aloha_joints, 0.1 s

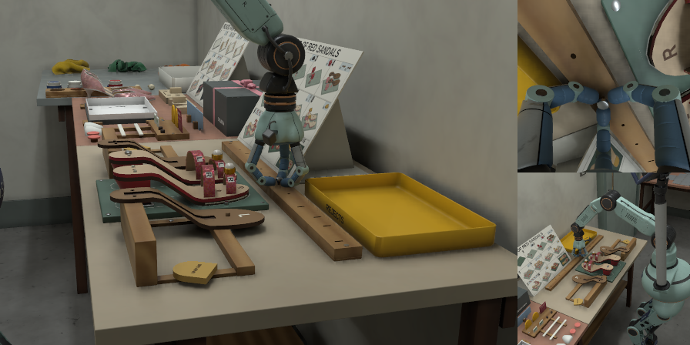R joints 1 52 80 0 40 -121, 572 -13 17, 1 0 -100, -50 87 0, 14, tips 0 -16 130, 13 7 130, -13 7 130. Torso joints 280. Base. Camera 191 -1159 377, 27 92 -27, 96 -28 1
[0.020, 0.900, 1.401, 0.001, 0.703, -2.117, 0.10, 0.000, -0.016, 0.130, 0.013, 0.007, 0.130, -0.013, 0.007, 0.130, 0.280, 0.000, 0.000, 0.000]

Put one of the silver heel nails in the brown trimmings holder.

[0.021, 0.902, 1.399, 0.002, 0.703, -2.117, 0.25, 0.000, -0.028, 0.133, 0.021, 0.013, 0.133, -0.023, 0.013, 0.133, 0.280, 0.000, 0.000, 0.000]
